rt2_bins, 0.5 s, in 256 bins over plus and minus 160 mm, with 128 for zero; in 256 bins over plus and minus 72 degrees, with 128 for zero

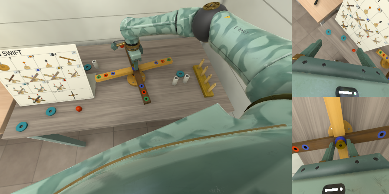R 555 -151 133, 0 0 -100, 100 -5 0, 39. L 419 383 333, 47 18 -86, 35 -94 -1, 110. Base. Camera 99 -25 638, 43 -18 -89, -39 -92 0

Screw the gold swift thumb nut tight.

0 128 128 129 128 128 199 165 128 128 128 128 128 128 0 128 128 128
